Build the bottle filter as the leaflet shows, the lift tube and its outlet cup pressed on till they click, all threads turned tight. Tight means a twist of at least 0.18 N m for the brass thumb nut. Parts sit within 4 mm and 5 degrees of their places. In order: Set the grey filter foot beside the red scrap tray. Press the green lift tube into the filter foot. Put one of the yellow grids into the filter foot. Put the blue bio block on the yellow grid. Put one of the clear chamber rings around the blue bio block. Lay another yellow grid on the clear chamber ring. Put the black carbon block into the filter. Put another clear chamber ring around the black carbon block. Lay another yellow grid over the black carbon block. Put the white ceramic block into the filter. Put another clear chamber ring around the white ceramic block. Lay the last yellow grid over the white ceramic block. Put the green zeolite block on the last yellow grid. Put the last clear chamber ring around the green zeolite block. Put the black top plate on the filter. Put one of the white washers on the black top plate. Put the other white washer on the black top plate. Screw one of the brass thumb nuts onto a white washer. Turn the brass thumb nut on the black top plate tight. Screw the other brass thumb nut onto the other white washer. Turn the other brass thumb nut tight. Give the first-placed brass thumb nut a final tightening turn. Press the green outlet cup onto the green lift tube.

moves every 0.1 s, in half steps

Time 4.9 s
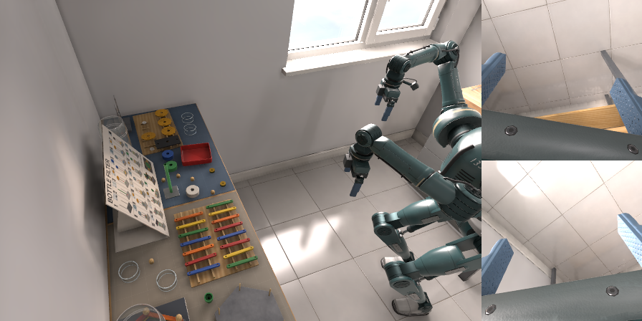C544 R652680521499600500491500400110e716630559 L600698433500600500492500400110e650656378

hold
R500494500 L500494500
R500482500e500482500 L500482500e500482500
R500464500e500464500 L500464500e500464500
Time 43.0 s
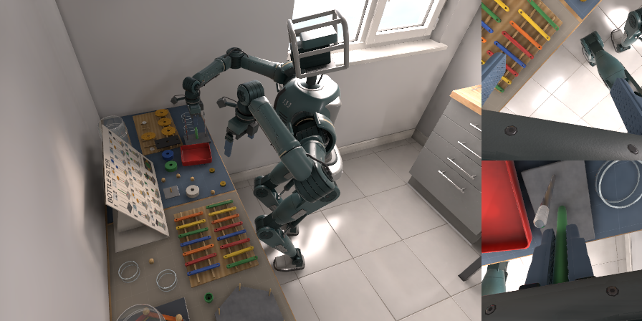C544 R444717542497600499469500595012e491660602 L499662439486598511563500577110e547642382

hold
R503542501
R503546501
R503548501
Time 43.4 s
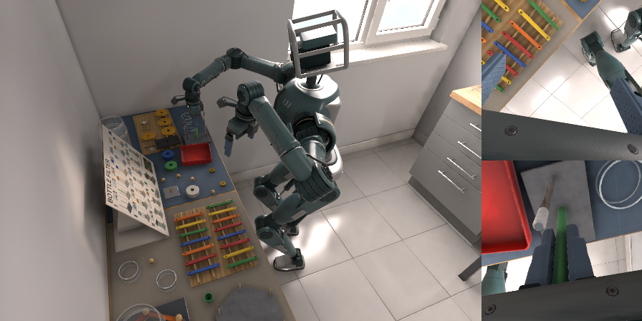C544 R444718542497600499469500595012e491660602 L499661439486598511563500577110e547642382

R503546501e496512495
hold
hold
hold
hold
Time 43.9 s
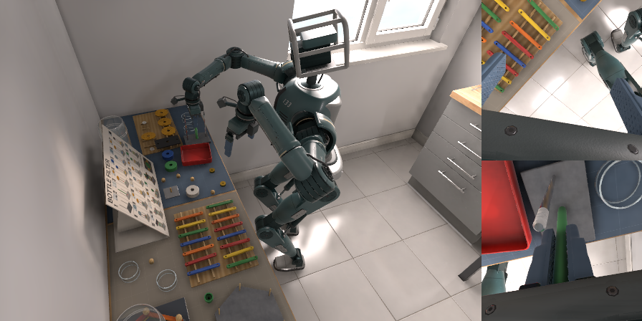C544 R444718542497600499469500595012e491659601 L499661439486598511563500577110e547642382

R503552501
R503554501
R503556501
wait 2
R501548502
R501538502
R501524502
R503510501
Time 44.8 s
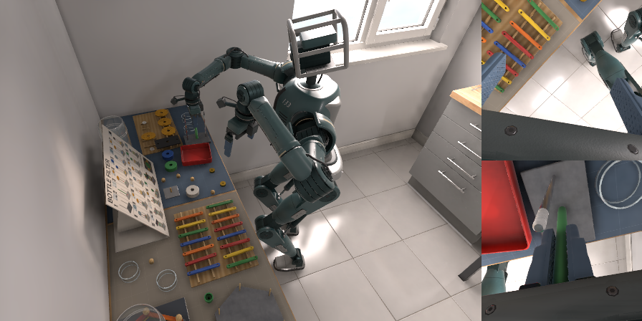C544 R444718542498600499469500595012e491659601 L499662439486598511563500577110e547642382

R503500501
R503492501
hold
R500492500
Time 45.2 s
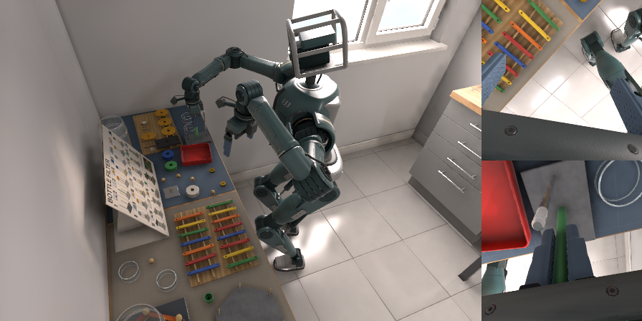C544 R444718542499600499469500595012e491659602 L498661439487598511563500577110e547642382

hold
hold
hold
R499500498
R500504500
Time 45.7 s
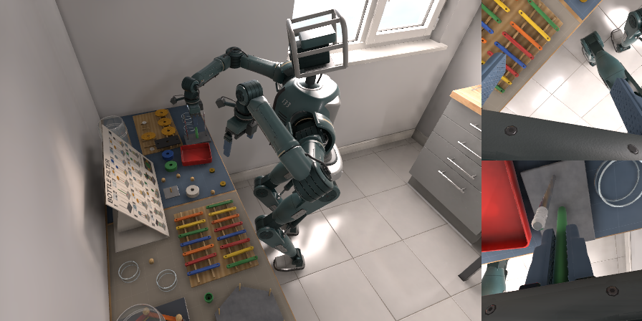C544 R444718542499600499469500595012e491659601 L498661439487598511563500577110e547642382

R500504500
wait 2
R500498500
R500500500500500500517
hold
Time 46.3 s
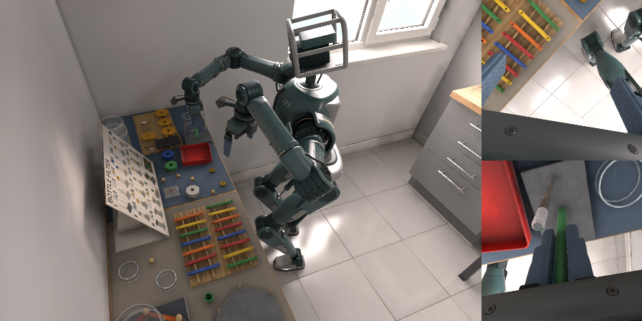C544 R444718542499600499469500595015e491659601 L498662439487598511563500577110e547642382

R500500500
hold
hold
hold
R500488500
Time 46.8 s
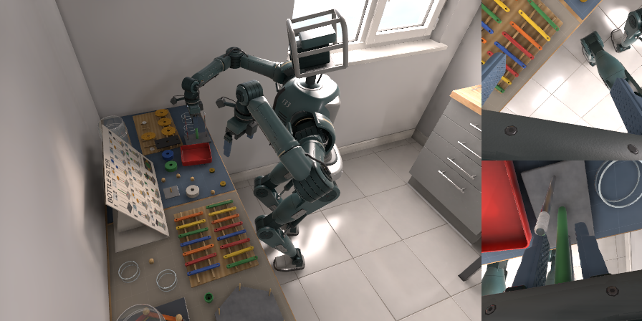C544 R444718542499600499469500595029e491659601 L498662439487598511563500577110e547642382

R500470500
R500440500
R496418501501502502540
R484404513500504506540
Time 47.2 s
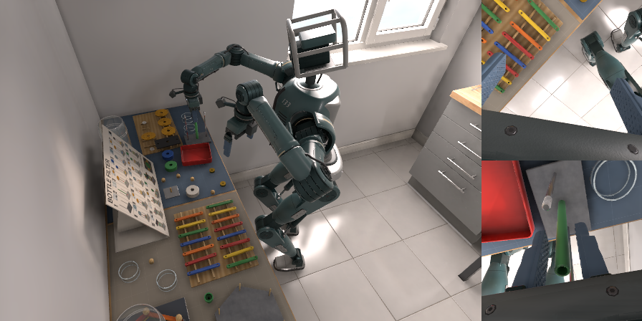C544 R444707542498600499469500595030e492654601 L498662439487598511563500577110e547642382

R472410526501508513540
R453434544500514522540
R437458559499518530540
R431476566500520534500
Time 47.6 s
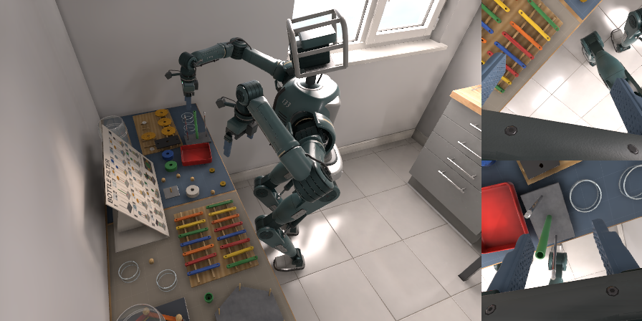C544 R435692551484599500478497597066e495648605 L499662439487598511563500577110e547642382

R431484566500520534500
R430488564500520534500e519494527
R430492564500520534500e516500524
R431494566500520534500
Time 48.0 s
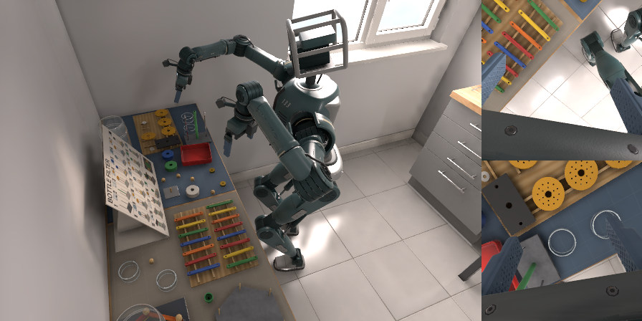C544 R421689564461592504494493600088e499648610 L498662439487598511563500577110e547642382

R431498566500520534500
R432502567500520534500
R433510565500520534500
R435530564500520532500
